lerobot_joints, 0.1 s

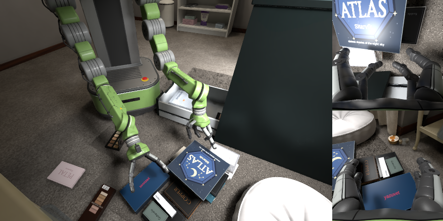R joints -20 33 -4 41 147 14 -61, 736 20 154, 83 20 -51, 24 -97 0, 126, tips 18 -74 147, 18 74 147, -18 74 147, -18 -74 147. L joints 12 17 11 65 29 -92 44, 608 306 145, 27 4 -96, -84 -47 -26, 122, tips 19 49 146, 18 -89 139, -18 -20 147, -18 20 146. Torso joints 111. Camera 1030 16 783, -71 20 -67, 28 96 -2
{"right_j1.pos": -20.4, "right_j2.pos": 33.0, "right_j3.pos": -4.5, "right_j4.pos": 40.9, "right_j5.pos": 147.4, "right_j6.pos": 13.6, "right_j7.pos": -61.3, "right_grip.pos": 100, "right_thumb_x.pos": 18.4, "right_thumb_y.pos": -73.9, "right_thumb_z.pos": 146.7, "right_index_x.pos": 18.4, "right_index_y.pos": 73.8, "right_index_z.pos": 146.7, "right_middle_x.pos": -18.4, "right_middle_y.pos": 73.7, "right_middle_z.pos": 146.7, "right_ring_x.pos": -18.4, "right_ring_y.pos": -73.7, "right_ring_z.pos": 146.7, "left_j1.pos": 12.2, "left_j2.pos": 17.4, "left_j3.pos": 11.3, "left_j4.pos": 64.6, "left_j5.pos": 28.6, "left_j6.pos": -92.0, "left_j7.pos": 43.8, "left_grip.pos": 97, "left_thumb_x.pos": 18.7, "left_thumb_y.pos": 49.1, "left_thumb_z.pos": 146.4, "left_index_x.pos": 18.4, "left_index_y.pos": -89.1, "left_index_z.pos": 139.0, "left_middle_x.pos": -18.4, "left_middle_y.pos": -19.6, "left_middle_z.pos": 146.7, "left_ring_x.pos": -18.4, "left_ring_y.pos": 19.8, "left_ring_z.pos": 146.4, "t1.pos": 110.7}

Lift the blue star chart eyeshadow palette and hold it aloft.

{"right_j1.pos": -20.4, "right_j2.pos": 32.0, "right_j3.pos": -3.6, "right_j4.pos": 42.4, "right_j5.pos": 149.7, "right_j6.pos": 14.9, "right_j7.pos": -64.3, "right_grip.pos": 100, "right_thumb_x.pos": 18.4, "right_thumb_y.pos": -73.8, "right_thumb_z.pos": 146.7, "right_index_x.pos": 18.4, "right_index_y.pos": 73.6, "right_index_z.pos": 146.7, "right_middle_x.pos": -18.4, "right_middle_y.pos": 73.6, "right_middle_z.pos": 146.7, "right_ring_x.pos": -18.4, "right_ring_y.pos": -73.6, "right_ring_z.pos": 146.7, "left_j1.pos": 12.2, "left_j2.pos": 16.6, "left_j3.pos": 12.9, "left_j4.pos": 64.4, "left_j5.pos": 28.9, "left_j6.pos": -92.8, "left_j7.pos": 44.2, "left_grip.pos": 97, "left_thumb_x.pos": 18.7, "left_thumb_y.pos": 49.1, "left_thumb_z.pos": 146.4, "left_index_x.pos": 18.4, "left_index_y.pos": -89.4, "left_index_z.pos": 138.8, "left_middle_x.pos": -18.4, "left_middle_y.pos": -19.5, "left_middle_z.pos": 146.8, "left_ring_x.pos": -18.4, "left_ring_y.pos": 19.3, "left_ring_z.pos": 146.0, "t1.pos": 86.2}
